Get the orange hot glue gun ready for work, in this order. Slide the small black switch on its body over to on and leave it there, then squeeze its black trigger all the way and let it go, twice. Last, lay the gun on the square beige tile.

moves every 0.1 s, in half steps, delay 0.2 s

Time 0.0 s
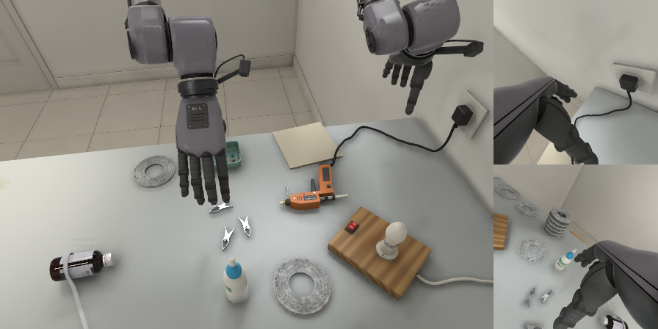C548 R478609344499600500509500400096t515488623i526605624m505606625r484606622l460602603e441528436 L582611399504600492468494406096t515512623i526395624m505394625r484394622l460398603e543530447

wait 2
Lr501511501l501502501
Lr504542494l505524507
Lr505563467l511553495
Lr504551447l512560467
Lr501523457l507539454
Lr500504479l502511465
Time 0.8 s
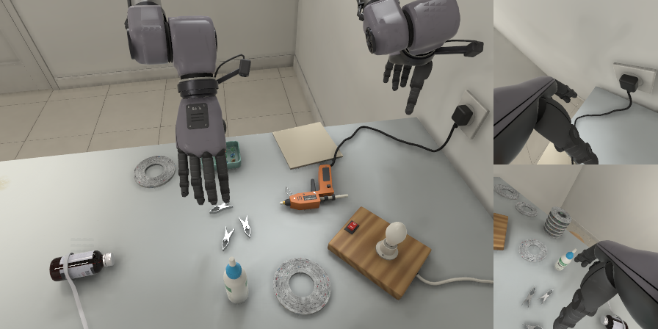C548 R478609344499600500509500400096t515488623i526605624m505606625r484606622l460602603e441528436 L582611399504600492468494406096t515512623i526395624m505394625r488437614l466425610e543530447

Lr500501493l499499485
Lr500500495l500499494
Ll500500496 B500500495
B500500482
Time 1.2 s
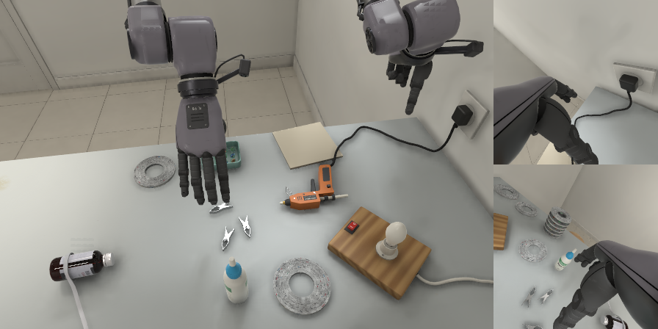C548 R478609344499600500509500400096t515488623i526605624m505606625r484606622l460602603e441528436 L582611399504600492468494406096t515512623i526395624m505394625r489461570l473462563e543530447

B500500464
B500500449
B500500438
B500500434
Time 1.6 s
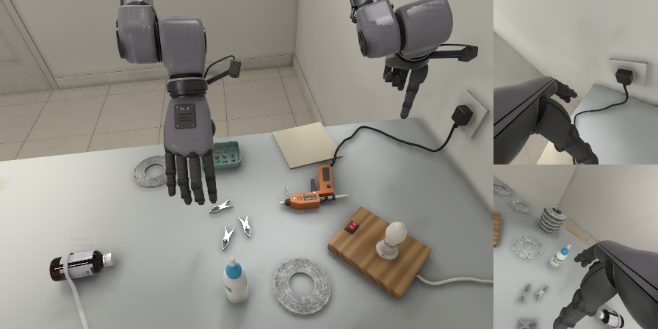C548 R471609345499600500504500400096t515488623i526605624m505606625r484606622l460602603e438528437 L577611394504600492463494407096t515512623i526395624m505394625r489460567l473462559e540530444

B500500433
B500500440
B500500450
B500500466
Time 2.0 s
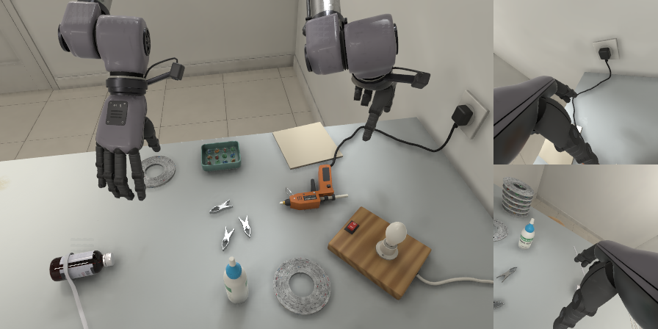C548 R441609349499600500485500401096t515488623i526605624m505606625r484606622l460602603e426528446 L555611377502600491446494416096t515512623i526395624m505394625r489460567l473463559e528530433

B500500484
hold
hold
hold
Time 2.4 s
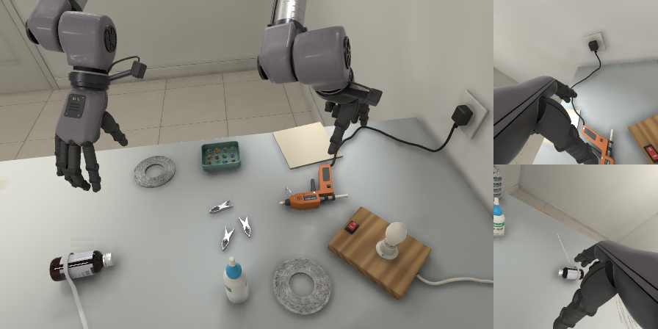C548 R425609353499600500475500403096t515488623i526605624m505606625r484606622l460602603e421528452 L541611369501600491437494422096t515512623i526395624m505394625r489460567l473463559e521530428

hold
hold
R500508500e500508500 L500508500e500508500
R500522500e500522500 L500522500e500522500
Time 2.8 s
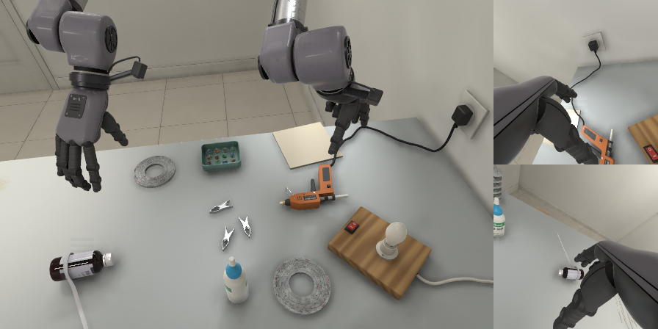C548 R425609353499600500475500403096t515488623i526605624m505606625r484606622l460602603e421528452 L542611369501600491437494422096t515512623i526395624m505394625r489460567l473463559e521530428

R500540502e500536498 L500538500e500534498
R500552500e497538494 L500550500e499538494
R500552498e497536492 L500552500e497538494
R500546498e498538496 L500546500e498540496
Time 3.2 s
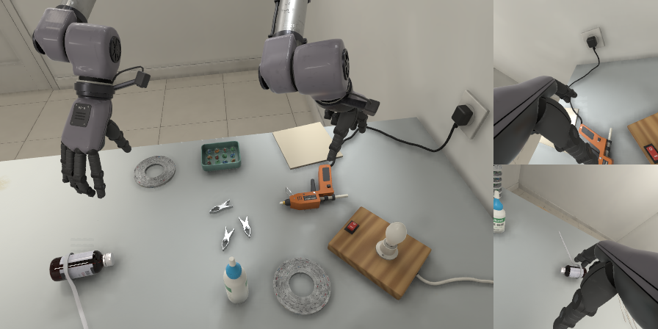C548 R425615354499600500475500403096t515488623i526605624m505606625r484606622l460602603e421532452 L542617369501600491437494422096t515512623i526395624m505394625r489460567l473463559e521534428

R500542500e500544502 L500542500e500542500
R500534502e503548508 L500534500e501546506
R500520500e505544513 L500522500e503542510
hold
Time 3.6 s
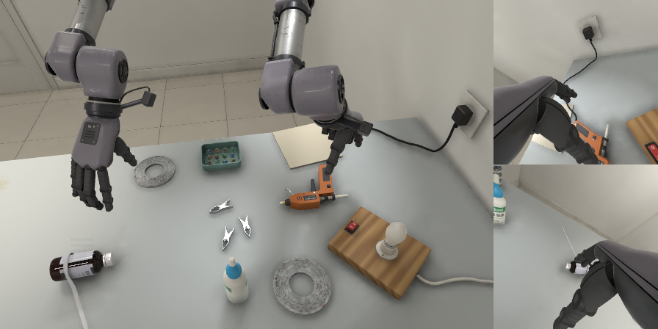C548 R425625353499600500475500403096t515488623i526605624m505606625r484606622l460602603e420540450 L541627369501600491437494422096t515512623i526395624m505394625r489460567l473463559e521542427

hold
hold
hold
R500502502 L500500502500502500500
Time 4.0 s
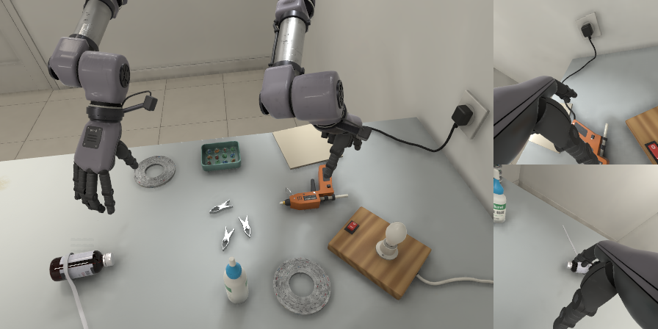C548 R425626353499600500475500403096t515488623i526605624m505606625r484606622l460602603e421545452 L542628369501600491437494422096t515512623i526395624m505394625r489460567l473463559e521548428

L494502499496510498500t500497501i500503501m500504500
L490506501492520495500t500493501i499507501m500507500
L484510500490530495500t500490501i499510501m500510500
L484510500489534493500t500489501i499510500m500511500
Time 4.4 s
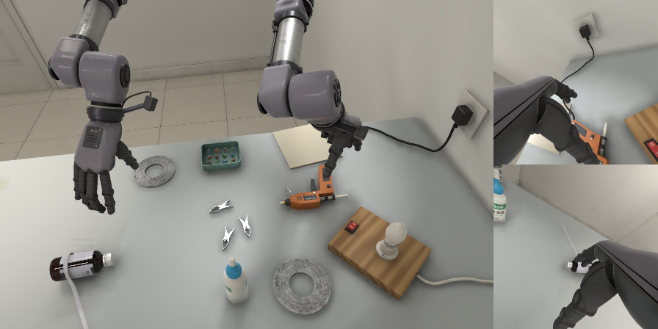C548 R425626353499600500475500403096t515488623i526605624m505606625r484606622l460602603e421545452 L541628369502599489434493426096t515511623i526396625m505396625r489460567l473463559e521548429

L484510500487536493500t500490500i499510500m500511500
L484510500487536493500t500489500i499510500m500511500
L482512500487538493500t500496500i500501500m500502500r500500499
L482510500487538493500t500485500i500507500m500507500r500500497l500500498
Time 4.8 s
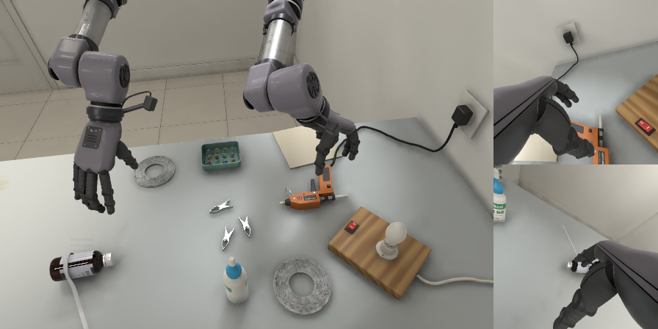C548 R425626353499600500475500403096t515488623i526605624m505606625r484606622l460602603e421545452 L538630369502598481417491445073t515498625i524410626m505409625r489460567l473463559e518554439

L482510500485536492500t500499500i500501500m500502500r500500499l500500501
L484510500485536492500t500499500i500503500m500503500r500500501l500500501
L484512500487536493500l500500501
L484512500487538493500r500500501
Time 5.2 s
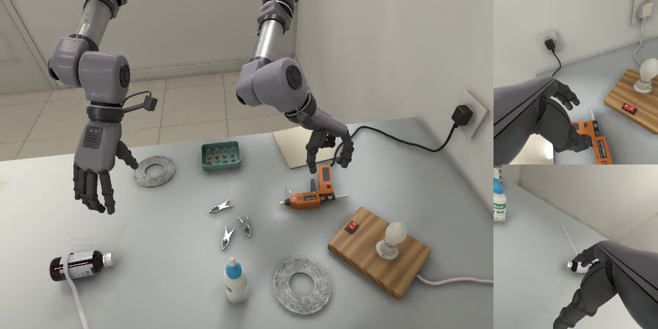C548 R425626353499600500475500403096t515488623i526605624m505606625r484606622l460602603e421545452 L534632368501596471405492470058t515488625i524415626m505415625r489460565l473463559e516558450

L486510501487536493500
R500500500 L486510501487536493500
L486510501488532495500
L490508501490526497500
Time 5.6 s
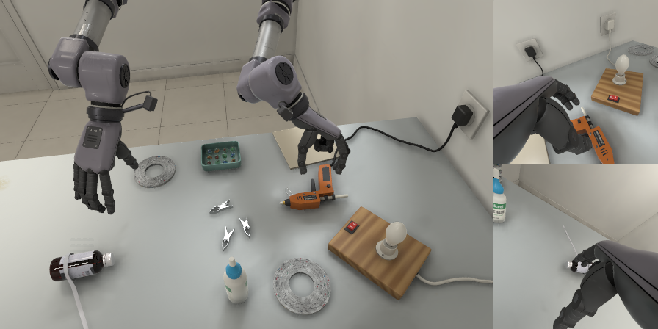C548 R425626353499600500475500403096t515488623i526605624m505606625r484606622l460602603e421545452 L530634368498593462400496497060t515491625i524415626m505415625r489460566l473463560e516560459

L494504499492518497500
L496504500494512497500
hold
L498502500498502500500
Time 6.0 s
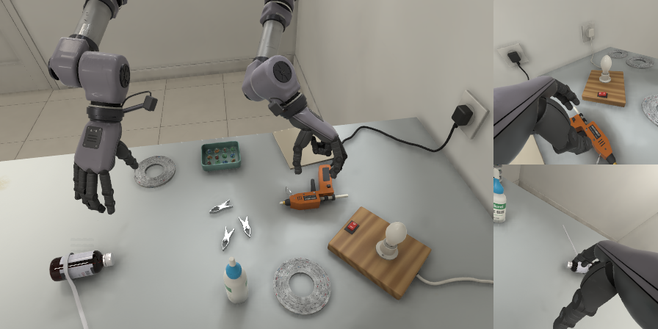C548 R425626353499600500475500403096t515488623i526605624m505606625r484606622l460602603e421545452 L528636368493590458401500515060t515491625i524415626m505415625r489460566l473463560e518562465

hold
L500500500
L500502500
L500518502
L499536506
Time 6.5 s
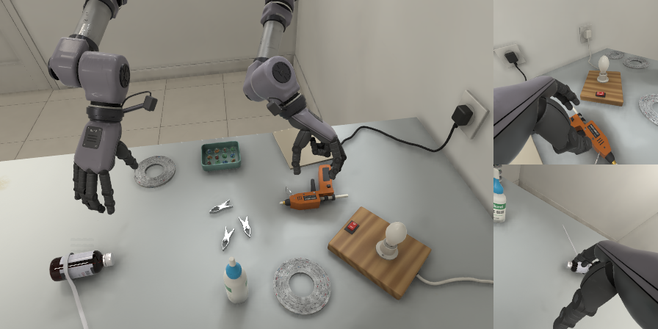C548 R425626353499600500475500403096t515488623i526605624m505606625r484606622l460602603e421545452 L528636367493590457401500516060t515491625i524415626m505415625r489460566l473463560e518562466

L501540506
L502532502
L500522498
L500518500
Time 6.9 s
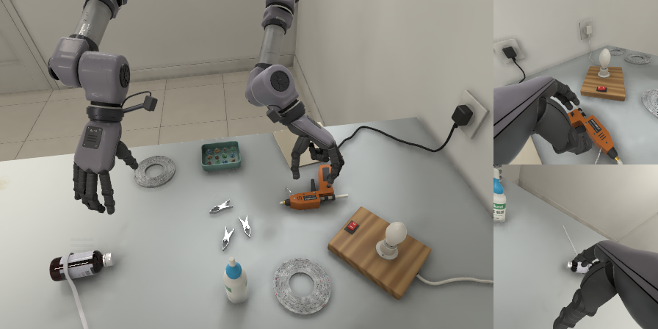C548 R425626353499600500475500403096t515488623i526605624m505606625r484606622l460602603e421545452 L528642369493590457401500516060t515491625i524415626m505415625r489460566l473463560e518561463

hold
L500504500
hold
hold
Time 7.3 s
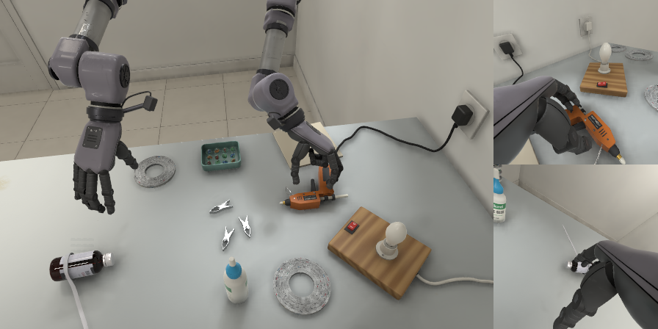C548 R425626353499600500475500403096t515488623i526605624m505606625r484606622l460602603e421545452 L528646368493590457401500516060t515491625i524415626m505416625r489460566l473463560e518561461

L498504502
L498506500
L496506500
L492506501
L490506501
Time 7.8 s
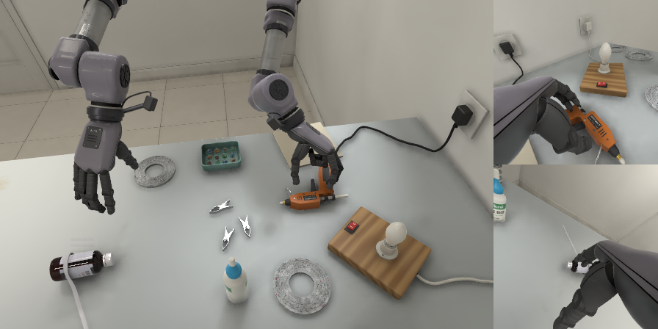C548 R425626353499600500475500403096t515488623i526605624m505606625r484606622l460602603e421545452 L528646368493590457401501516060t515491625i524415626m505416625r489460566l473463560e518561460

L490506501
L492506501
L492504501m500499502
L494498501
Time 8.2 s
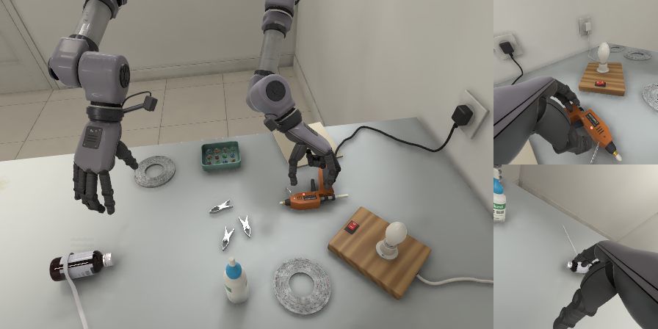C548 R425626353499600500475500403096t515488623i526605624m505606625r484606622l460602603e421545452 L526646368494590457401501516060t515491625i524415626m505416624r489460566l473463560e517561460

L494490501
L498480500
L500476500m500501500
L500484500m500500499
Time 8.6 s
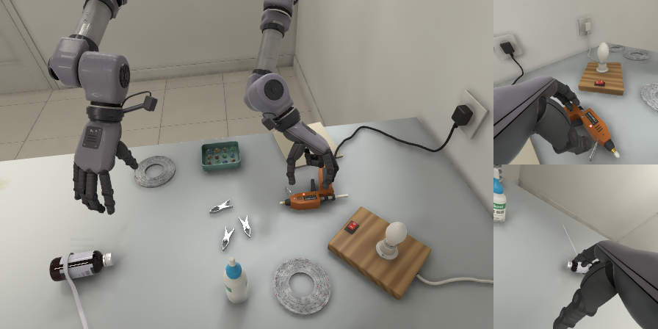C548 R425626353499600500475500403096t515488623i526605624m505606625r484606622l460602603e421545452 L525645368493590457401500516061t515491625i524415626m505415626r489460566l473463560e517561460

hold
Lm500500499
hold
L502500502
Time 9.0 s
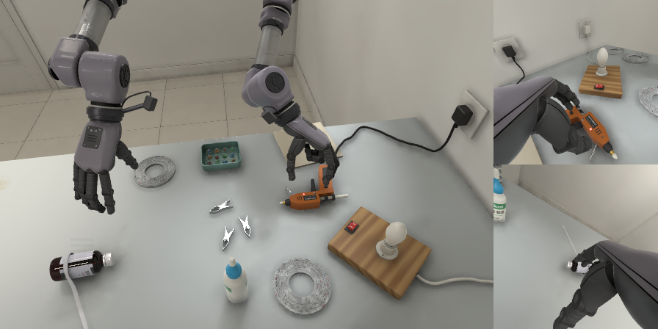C548 R425626353499600500475500403096t515488623i526605624m505606625r484606622l460602603e421545452 L525642368493590457401500516060t515491625i524415626m505416625r489460566l473463560e517561463

L509500507
L521500514
L528500519
L532502521
L530510521
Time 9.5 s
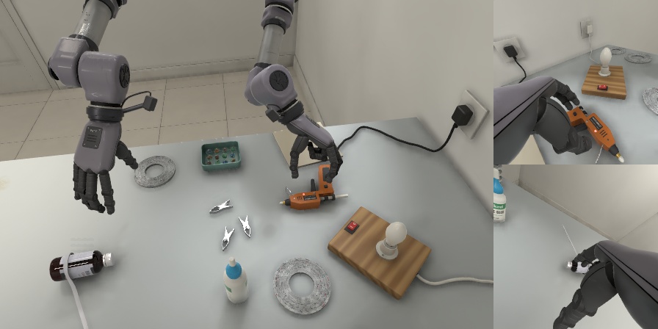C548 R425626353499600500475500403096t515488623i526605624m505606625r484606622l460602603e421545452 L528642370493590457401500516060t515491625i524415626m505416625r489460566l473463560e518562465

L526520519
L515530512
L506536505
L500534498
